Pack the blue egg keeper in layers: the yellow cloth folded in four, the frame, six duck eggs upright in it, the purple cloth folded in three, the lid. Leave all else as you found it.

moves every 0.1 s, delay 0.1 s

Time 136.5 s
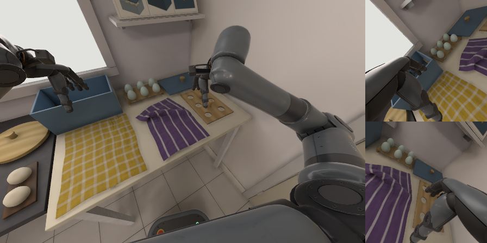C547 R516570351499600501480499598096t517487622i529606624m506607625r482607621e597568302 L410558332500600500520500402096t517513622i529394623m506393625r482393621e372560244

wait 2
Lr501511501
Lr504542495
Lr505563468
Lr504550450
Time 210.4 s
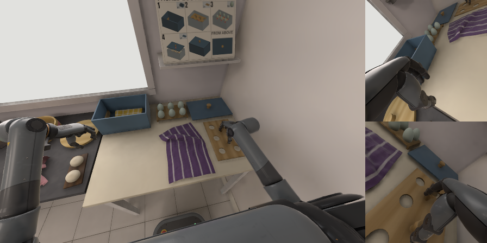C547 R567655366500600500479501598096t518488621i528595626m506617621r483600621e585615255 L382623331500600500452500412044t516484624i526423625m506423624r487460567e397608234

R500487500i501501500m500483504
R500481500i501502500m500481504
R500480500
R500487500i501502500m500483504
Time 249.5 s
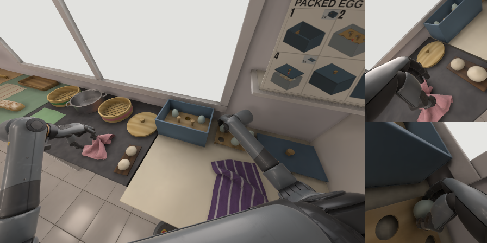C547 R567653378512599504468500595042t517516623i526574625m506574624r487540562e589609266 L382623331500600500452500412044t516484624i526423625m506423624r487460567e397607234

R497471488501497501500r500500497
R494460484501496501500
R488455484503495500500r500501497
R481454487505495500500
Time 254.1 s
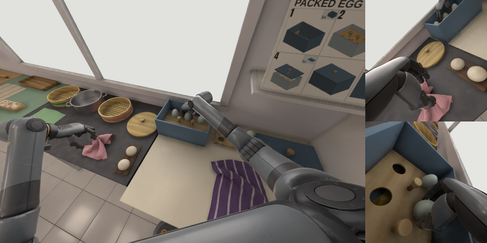C547 R508646399507599511417500556041t516516623i526574625m506574624r486543556e563598302 L382623331500600500452500412044t516484624i526423625m506423624r487460567e397607234

R500501500t500499500i500501500m500501500
R500499500i500501500
R500496500t500499500i500502500m500502500
R500491500t500498500i500503500m500503500
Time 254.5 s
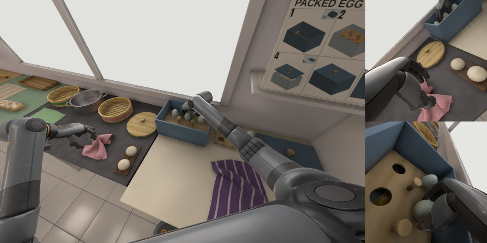C547 R508646398507599511417500556045t516513623i526575625m506576625r486543556e563598302 L382623331500600500452500412044t516484624i526423625m506423624r487460567e397607234

R500483500t500495500i501507500m500507500r500499502
R500477499t500494500i501508500m500508500r500499505
R503469498500502501500t500497500r500499505
R508462495501503501500t501499500r500499505
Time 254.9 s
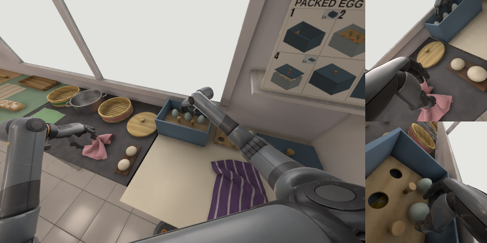C547 R508636398507599511418499557058t516508623i527583625m506584625r487542560e566597302 L382623331500600500452500412044t516484624i526423625m506423624r487460567e397607234

R519462486503507503500r500499505
R530468477504511505500r500499505
R538479470505513507500
R542489467506515507500
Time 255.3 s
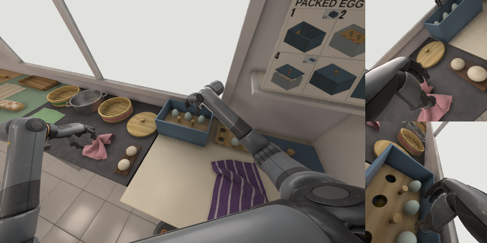C547 R519622389502599517427490567059t517508623i527584625m506584625r487540566e578601292 L382623331500600500452500412044t516484624i526423625m506423624r487460567e397607234

R544496466506516507500e528522446
R545498467504516507500
R546501469501517506500
R547504471497517505500t500501500
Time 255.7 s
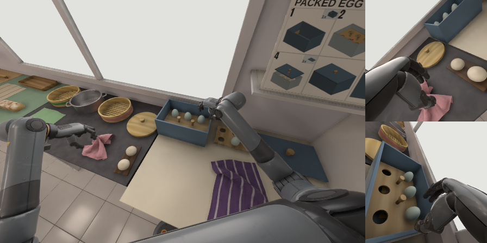C547 R535621377497597523443480580059t517508623i527584625m506584625r487540566e587608275 L382623331500600500452500412044t516484624i526423625m506423624r487460567e397607234

R547509473494516505500
R546512476492516505500
R544514479489515504500
R543515481487514503500
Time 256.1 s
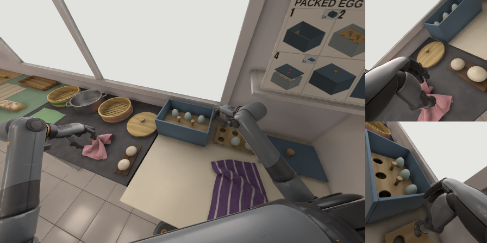C547 R555624366494599515465484592058t517509623i527584625m506584625r487540566e592610257 L382623331500600500452500412044t516484624i526423625m506423624r487460567e396607234

R542516483486514503500
R540516483487513503500
R538516484488512503500
R534517486489511503500
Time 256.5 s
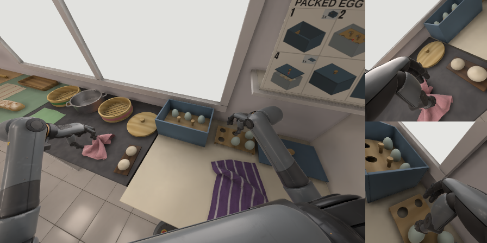C547 R572631357490600498484501599058t517509623i527584625m506584625r487540566e595609250 L382623331500600500452500412044t516484624i526423625m506423624r487460567e397607234

R522519491492507502500
R510520495496503500500
R503513499
R500504500
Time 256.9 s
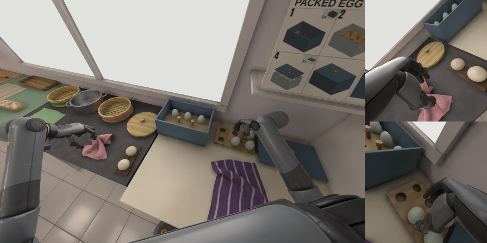C547 R580639353487599489493510599058t517509623i527584625m506584625r487540566e596608247 L382623331500600500452500412044t516484624i526423625m506423624r487460567e396607234

R499500500500500500500
hold
R500500500
hold
R500505500
R500515500
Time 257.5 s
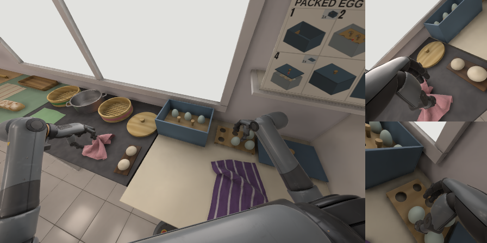C547 R580639354488599489493510599058t517509623i527584625m506584625r487540566e595609247 L382623331500600500452500412044t516484624i526423625m506423624r487460567e397607234

R500523499
R500527499
R499525500
R499520500
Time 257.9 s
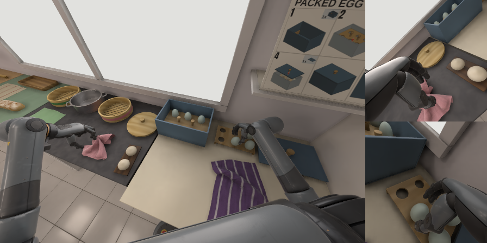C547 R580649353487599489493510599058t517509623i527584625m506584625r487540566e593610246 L382623331500600500452500412044t516484624i526423625m506423624r487460567e397607234

R500513500
hold
R500501500
hold
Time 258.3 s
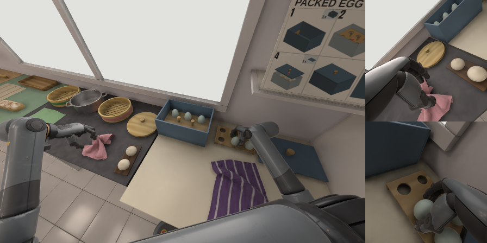C547 R580654354488599489493510599058t517509623i527584625m506584625r487540566e592611245 L382623331500600500452500412044t516484624i526423625m506423624r487460567e397607234

hold
Rt500505500i500495500m500495500
hold
Rt500505500i500495500m500495500
Rt500504500i500495500m500495500
Rt500504500i500495500m500495500
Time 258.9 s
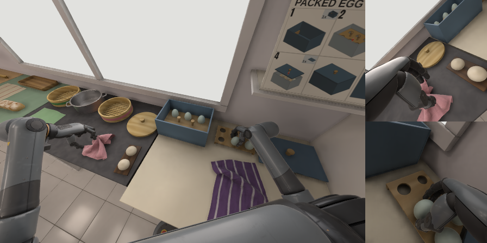C547 R580654354488599489493510599048t517514623i526579625m506579625r487540566e592611245 L382623331500600500452500412044t516484624i526423625m506423624r487460567e397607234

Rt500499500i500495500m500495500
Ri499494500m500498500
Rt500505500i500498500
Rt501512499i500497499m500497499r500500498
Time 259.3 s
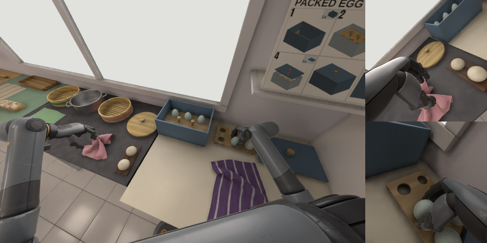C547 R580654354488599490493510599045t517513624i526574625m506575625r487540566e592611245 L382623331500600500452500412044t516484624i526423625m506423624r487460567e397607234

R500500499t501516498i500495499m500495498r500500497
R500494499t501514498
R500482500t501514498i499492499m500492498r500500497
R498468501r500500497
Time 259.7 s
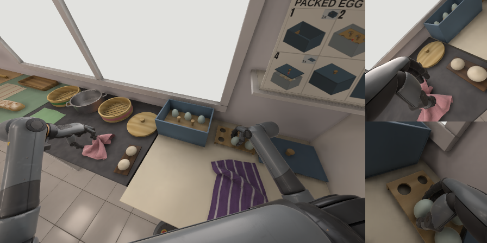C547 R580652353488599489493510599042t517517623i526575625m506575624r487540564e593610245 L382623331500600500452500412044t516484624i526423625m506423624r487460567e397607234

R494457502501500500500
R487452504502500500500r500500497
R479453507503499501500
R470458509504498501500
